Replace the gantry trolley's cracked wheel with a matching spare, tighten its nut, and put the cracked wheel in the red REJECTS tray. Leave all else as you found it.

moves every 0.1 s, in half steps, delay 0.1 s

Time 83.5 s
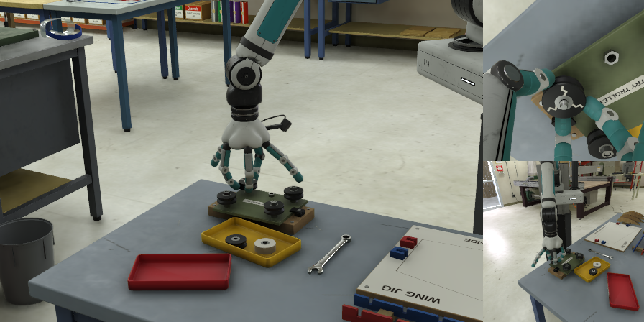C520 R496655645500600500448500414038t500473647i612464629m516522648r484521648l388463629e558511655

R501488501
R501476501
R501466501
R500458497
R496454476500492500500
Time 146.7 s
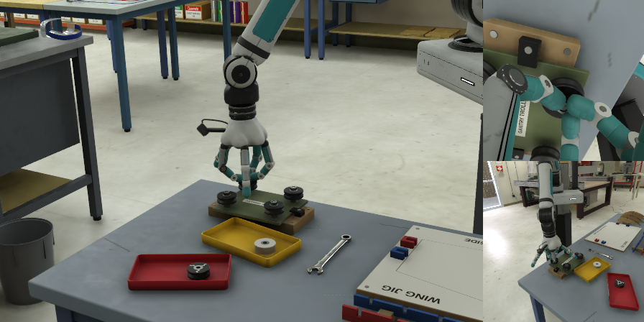C520 R496655645503600495596499527008t500489632i612464629m511500629r499514632l388464630e557512657

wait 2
Rt500513489m492495492r504486490
Rt500505496m496499497r501495497
Rt500499500m500501500r499500500
Rr499501500
Rt500499500m502503501
Rt500499500r499501500
Rt500497500m502505502r498503500
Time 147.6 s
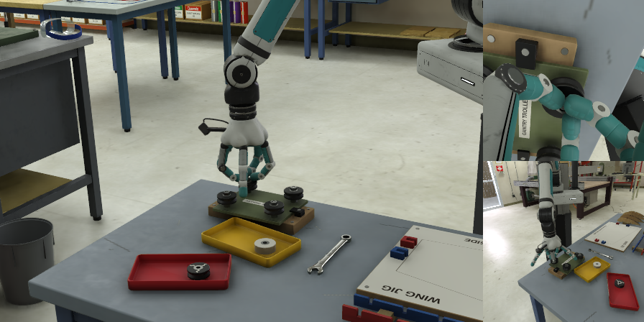C520 R496655644502600495597499524010t500488632i612464629m512499627r498515632l388464630e557512657

Rt500492500m504511503r494504500
Rt500488500i501500500m507516503r491505500l499500500
R501498501500500500500t500489500m504521503r490504500
Rt500495500m500512502
Rm498505502r496501501
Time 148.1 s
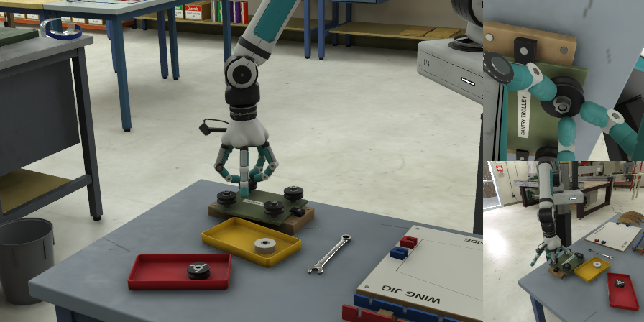C520 R497655645503600495597499525033t500475632i613464629m517519632r488520632l387463629e557512657

hold
Rm499499500
R501496501
R501494501t500500501
hold
R501496501
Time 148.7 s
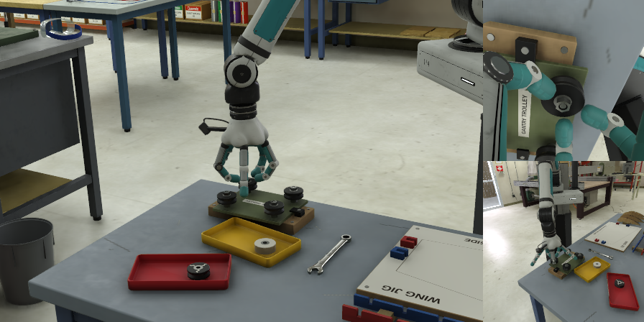C520 R497655645503600495597499525034t500475633i613464629m515520632r486521633l387463629e557512657

R501496501
hold
hold
R501488501
R503476500500498500500
R512460492500494500500
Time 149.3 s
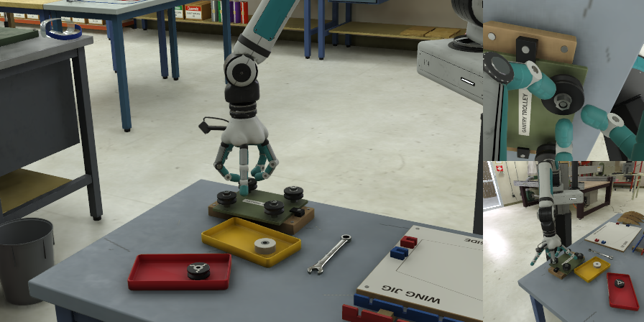C520 R496653645503600496597499525034t500475633i613464629m515520632r486521633l387463629e558511657

R523450481500488500500
R544464462500464503500
R560486446500440503500
R561496442500428503500
R555498448500424503500
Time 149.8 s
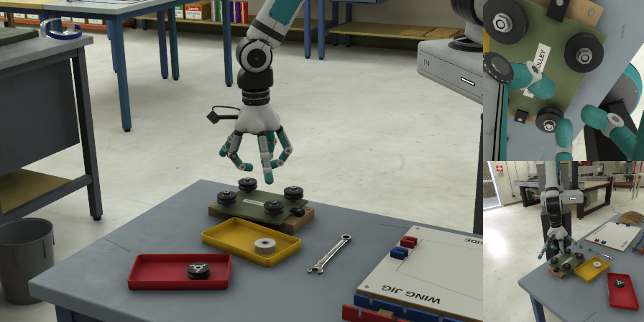C520 R505645636502600496586500550034t500475633i613464629m515520632r486521633l387463629e566502653

R551498455498424504500
R549500456499426501500
R548498457499426501500
R546498459500426503500
R546498459500426503500
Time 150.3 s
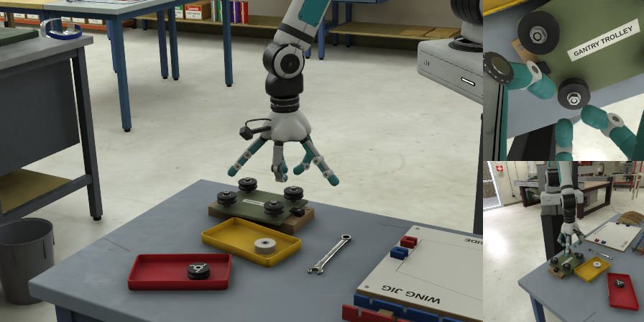C520 R519645622501600498530502595034t500475633i613464629m515520632r486521633l387463629e572498645

R546498459499424501500
R547498456500424500500
R549498456501426501500
R552498453500426503500
R555500451500426500500
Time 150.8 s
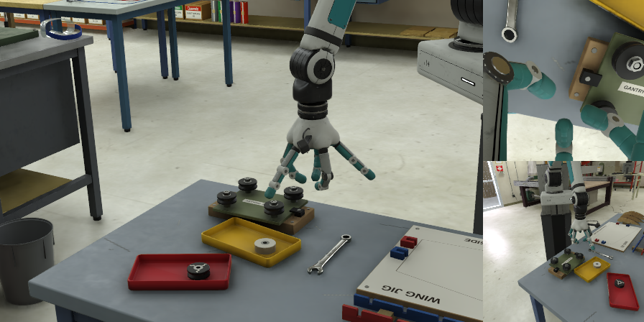C520 R532645610500600499459501591034t500475633i613464629m515520632r486521633l387463629e579495637

R558508445500428500500
R560520446500436500500
R541538464500462500500
R517554486
R504546499499498499500
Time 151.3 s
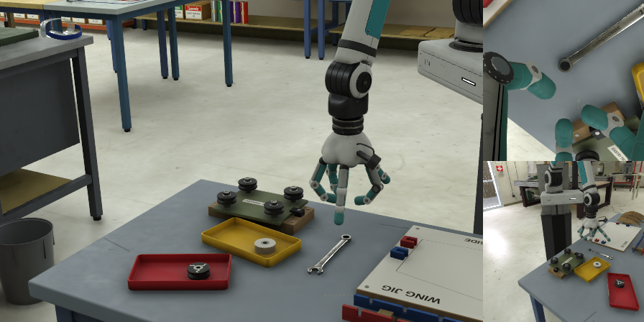C520 R546650596500600500415499552034t500475633i613464629m515520632r486521633l387463629e583497627

R503528503
R503510503
R501502501
hold
hold
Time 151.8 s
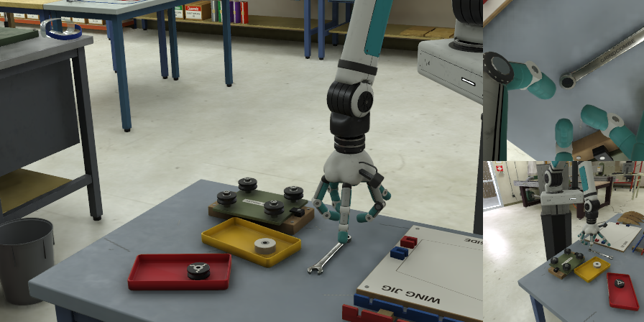C520 R547658595500600500414500551034t500475633i613464629m515520632r486521633l387463629e580502624

R500504503
R499516501
R497532500
R496542498
R497538500
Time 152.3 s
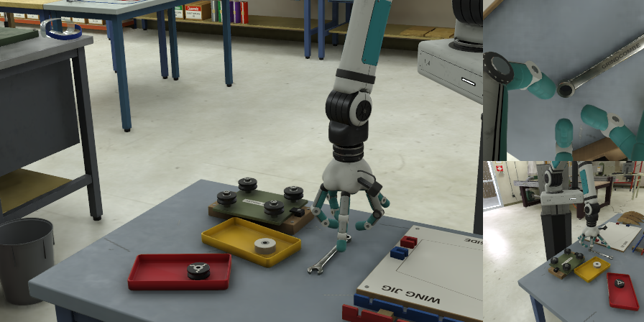C520 R546663595500600500414500552034t500475633i613464629m515520632r486521633l387463629e577506622

R500530503
R501522504
R501514501
hold
hold
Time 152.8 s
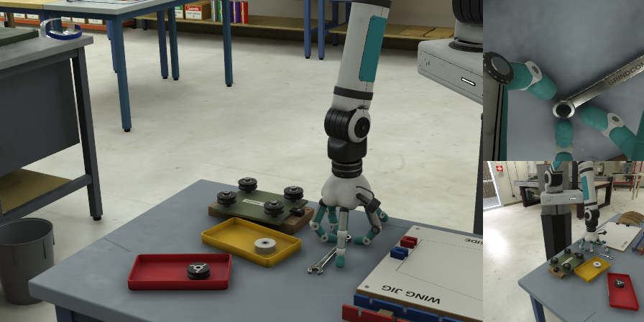C520 R546670595500600500414500552034t500475632i613464629m515520632r486521632l387463629e574512619

Rt500501500m499499500r500498500
Rt500505500m497496500r502496500
hold
Rt500504500m497496500r503496500
Rt500504501m497497501r503496501
Rt500504501m498497501
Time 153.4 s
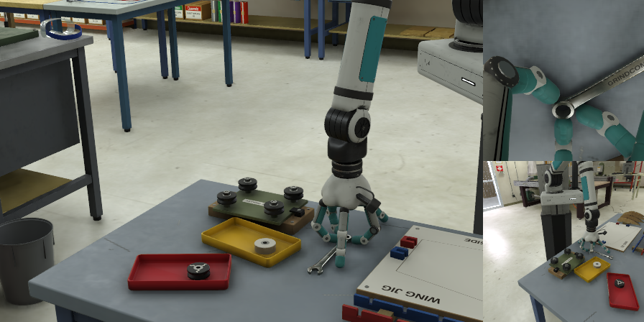C520 R546670595500600500414500552023t500481632i613464629m512516632r488516632l387463629e574512619

Rt500504501m498496501r503496501
Rt500505500m497496500r503496500
Rt500503498m498498498r502498498
Rt500510491i496501504m494492492r506492492l503501502
Rt500516485i494502505m491487487r509487487l506502505
Rt500517485i494502505m490486487r510486487l506502505
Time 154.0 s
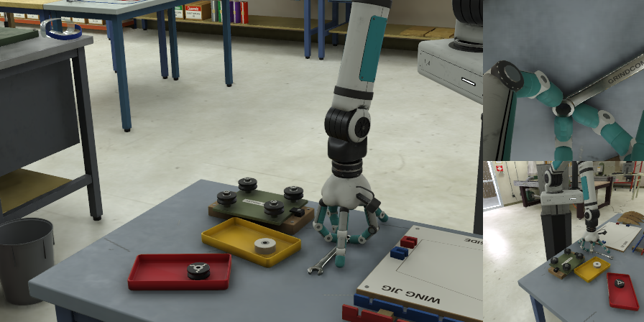C520 R546670595500600500414500552015t500485632i612464630m509513632r491513632l388464630e574512619

Ri494502505l506502505
Ri494502505l506502505
Rl506502505
Ri494502505l506502505
hold
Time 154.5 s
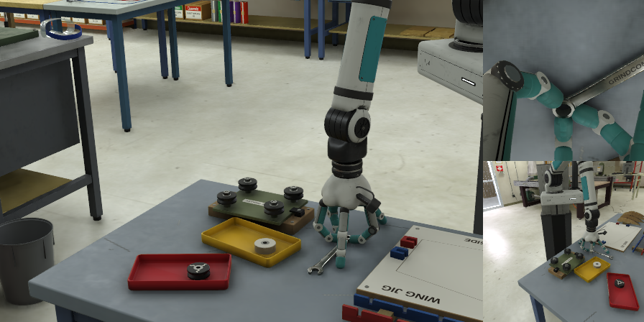C520 R546670595500600500414500552015t500486632i608465633m509513632r491513632l392465634e574512619

hold
Ri502499498l496499497
Ri504498496l494498494
Ri506498494l492497492
Ri506498495l494498494
Ri501500500l498499498
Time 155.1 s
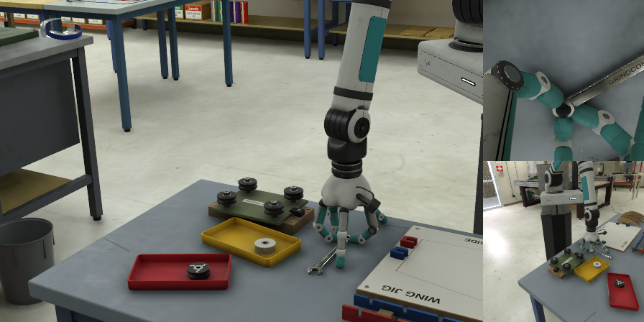C520 R546670595500600500414500552015t500486632i611464631m509513632r491513632l389464631e574512619

Ri497501503l502501502
hold
hold
hold
R501492504
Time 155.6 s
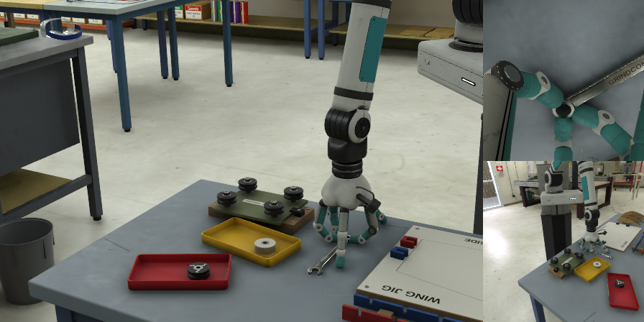C520 R546670595500600500414500552015t500486632i611464631m509513632r491513632l390465632e574512619

R501482504
R501464501
R501448501
R501428501
R500416506
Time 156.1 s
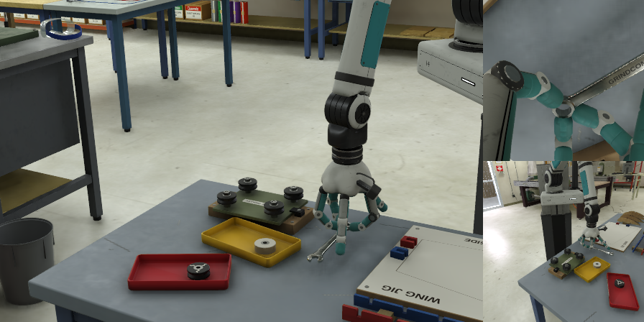C520 R546661595500600500414500552015t500486632i611464631m509513632r491513632l390465632e577507622

R489418529500498500500
R476432559500494500500
R464462587500494500500
R456488602500492500500
R453498608500492500500
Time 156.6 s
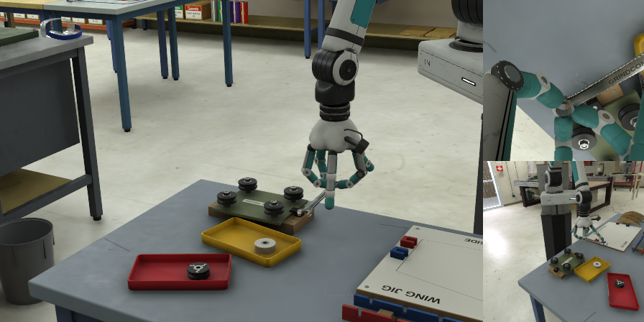C520 R540645609500600500412500548015t500486632i611464631m509513632r491513632l390465632e583493635

R454498612501492501500
R454498612501490501500
R454500609501488501500
R454500609501490501500
R453500610500490500500
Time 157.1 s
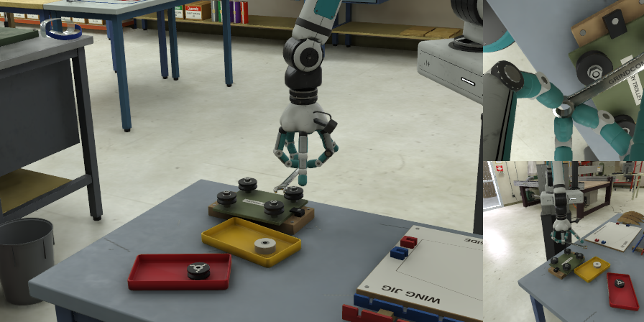C520 R527645640500600499408500539015t500486632i611464631m509513632r491513632l390465632e576493651

R453498610500490500500
R454498609501490501500
R454498609501492501500
R455500606503494500500
R461504595503494500500
